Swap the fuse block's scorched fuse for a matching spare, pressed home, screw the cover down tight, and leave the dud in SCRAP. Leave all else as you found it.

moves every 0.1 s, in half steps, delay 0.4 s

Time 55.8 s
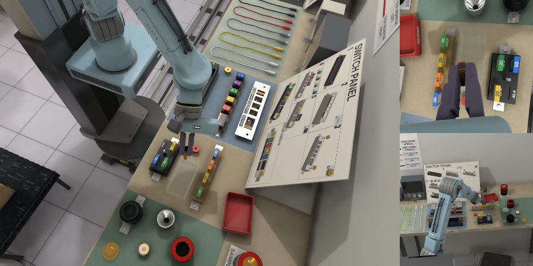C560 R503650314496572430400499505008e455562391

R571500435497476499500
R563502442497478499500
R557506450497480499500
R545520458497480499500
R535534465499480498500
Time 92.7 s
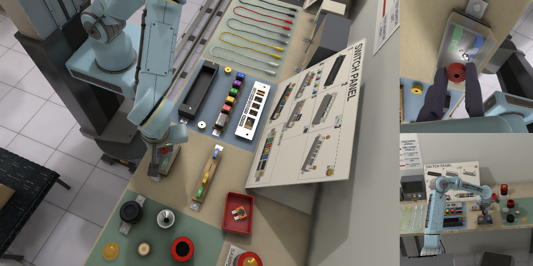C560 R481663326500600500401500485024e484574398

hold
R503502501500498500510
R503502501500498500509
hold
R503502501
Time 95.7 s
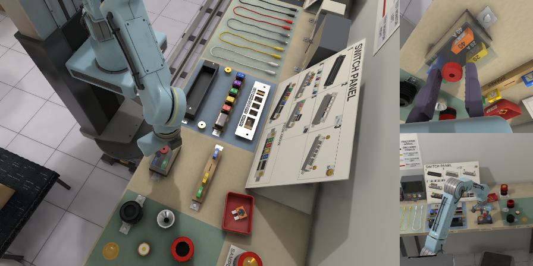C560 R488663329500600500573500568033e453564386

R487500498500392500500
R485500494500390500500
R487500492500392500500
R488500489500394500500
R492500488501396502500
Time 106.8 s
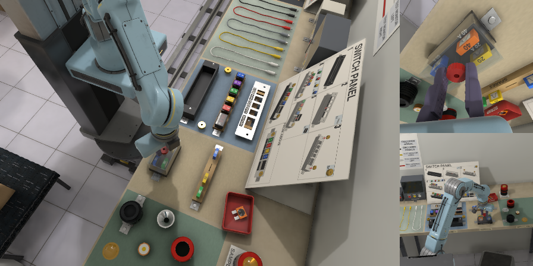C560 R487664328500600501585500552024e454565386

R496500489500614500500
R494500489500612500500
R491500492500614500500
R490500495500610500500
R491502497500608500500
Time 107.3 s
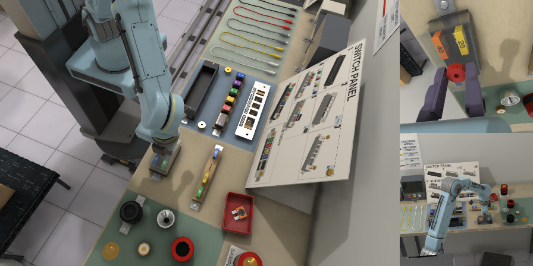C560 R487664325500600501587501450024e462566388

R491502499500592500500
R494502502500570500500
R494502502500558500500
R496502501500552500500
R497502503500548500500
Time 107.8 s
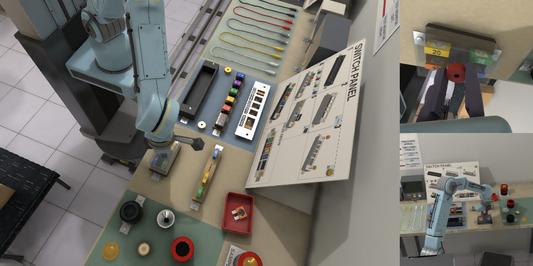C560 R484664324500600501498501400024e471569392

R497502503500548500500
R497502503500548500500e511502507
R497502505500548500500
R497502505500550500500
R497502505500546500500
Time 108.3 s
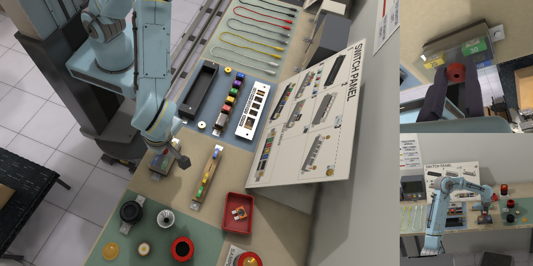C560 R483663324500600501444500417024e476571394

R499502504500530500500
hold
hold
R499500503500518500490
R497500505500536500500
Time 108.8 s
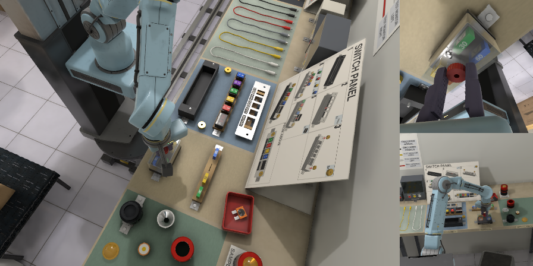C560 R482663325500600501414500450024e480572396

R498500507500544500500
R500500506500542500500
R499500504500526500500
R501500502500510500500
hold
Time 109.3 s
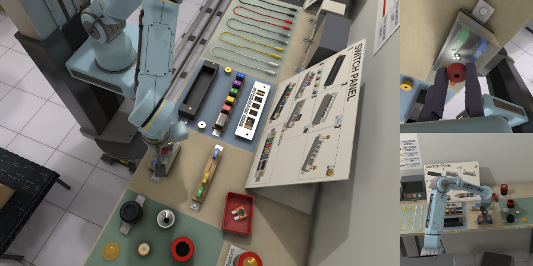C560 R482663325500600500406500465023e482573397

hold
R500500500500502500517
hold
hold
hold
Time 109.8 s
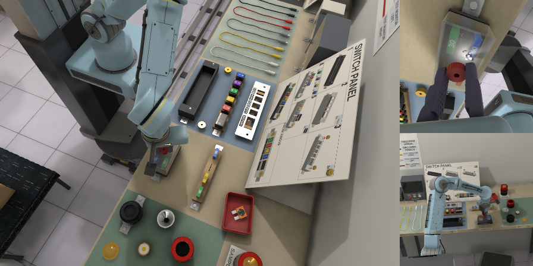C560 R481663326500600500401500484023e485574399

R498494501
R496484499
R492466502493496498500
R493448504480488496500
R496434508468478492500
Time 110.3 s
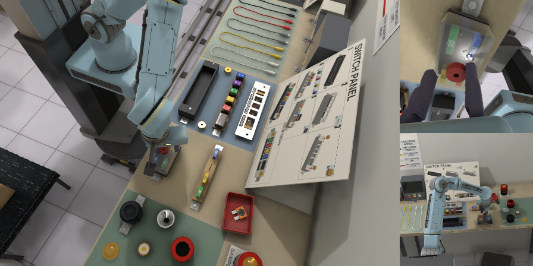C560 R481663326500600500401500485040e485575399

R499430509459472490500
R497432511458474486505
R499436511462474485500
R498448507468478487520
R499464504475484489500
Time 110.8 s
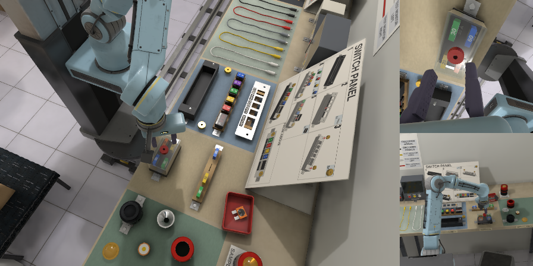C560 R480651327505598483404501473040e475562412

R501478504485492494500
R501490502495496497500
hold
hold
hold
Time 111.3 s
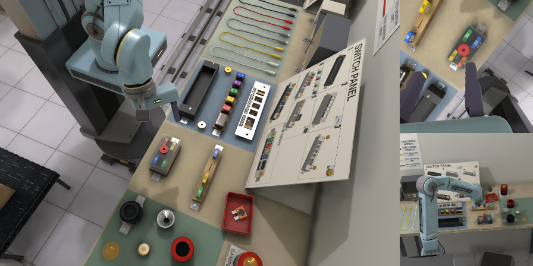C560 R480636329522587456411500455061e457551422

hold
hold
hold
hold
hold
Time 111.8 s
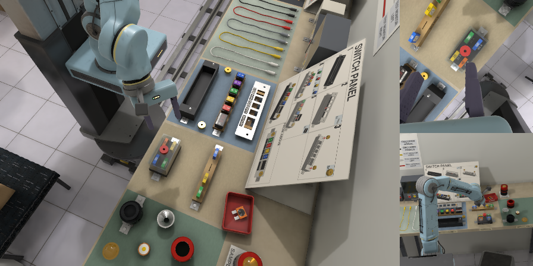C560 R480636329523587456411500454061e456551422

hold
hold
hold
hold
hold
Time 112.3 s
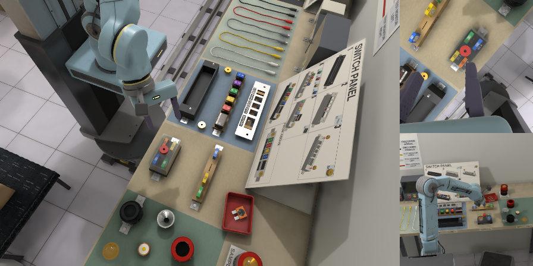C560 R480636329523587456411500454061e456551422

done
